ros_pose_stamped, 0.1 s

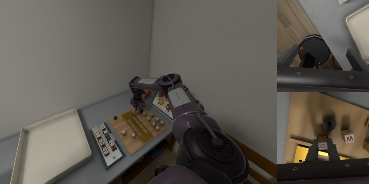R 524 -527 35, 0 0 -100, -98 -18 0, 19. L 444 266 292, 0 0 -100, 67 -75 0, 110. Base. Camera 114 -67 667, 54 -61 -58, -75 -66 0
right_pose: {position: {x: 0.5235, y: -0.5267, z: 0.0350}, orientation: {x: -0.767, y: 0.641, z: 0.000, w: 0.000}}
right_gripper: {position: 0.0187}
left_pose: {position: {x: 0.4439, y: 0.2662, z: 0.2919}, orientation: {x: -0.934, y: -0.356, z: 0.001, w: 0.001}}
left_gripper: {position: 0.1100}
base: {forward: 0.0000, left: 0.0000, turn_left: 0.000}

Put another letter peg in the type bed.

right_pose: {position: {x: 0.5236, y: -0.5262, z: 0.0426}, orientation: {x: -0.767, y: 0.641, z: 0.000, w: 0.000}}
right_gripper: {position: 0.0000}
left_pose: {position: {x: 0.4438, y: 0.2661, z: 0.2919}, orientation: {x: -0.934, y: -0.356, z: 0.001, w: 0.001}}
base: {forward: -0.0002, left: 0.0000, turn_left: 0.000}
